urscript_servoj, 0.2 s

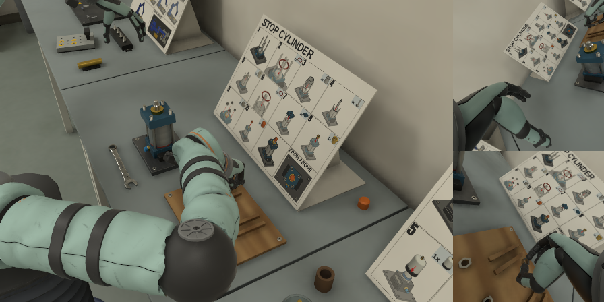R joints 88 69 -83 121 68 -64 84, 524 -147 43, 0 0 -100, 94 35 0, 4, tips 15 27 91, 15 49 92, 5 36 59. L joints 84 111 -59 123 117 -63 37, 469 330 213, 0 0 -100, -94 34 0, 74, tips 12 4 105, 20 -82 105, 6 -83 105. Torso joints 165. Camera 221 -711 687, 36 68 -64, 88 -47 0
servoj([1.5372, 1.2046, -1.4425, 2.1042, 1.1859, -1.1252, 1.4650]) # right
rq_move(244) # right
set_thumb([0.015, 0.027, 0.091]) # right
set_index([0.015, 0.049, 0.092]) # right
set_middle([0.005, 0.036, 0.059]) # right
servoj([1.4697, 1.9369, -1.0381, 2.1530, 2.0452, -1.1079, 0.6417]) # left
rq_move(21) # left
set_thumb([0.012, 0.004, 0.105]) # left
set_index([0.020, -0.082, 0.105]) # left
set_middle([0.006, -0.083, 0.105]) # left
set_torso([0.165])

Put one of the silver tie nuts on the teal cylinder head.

servoj([1.6152, 1.1407, -1.4240, 2.1074, 1.2803, -1.1750, 1.4451]) # right
rq_move(251) # right
set_thumb([0.015, 0.028, 0.090]) # right
set_index([0.015, 0.049, 0.091]) # right
servoj([1.4690, 1.9362, -1.0389, 2.1516, 2.0451, -1.1069, 0.6401]) # left
rq_move(20) # left
set_thumb([0.013, 0.004, 0.105]) # left
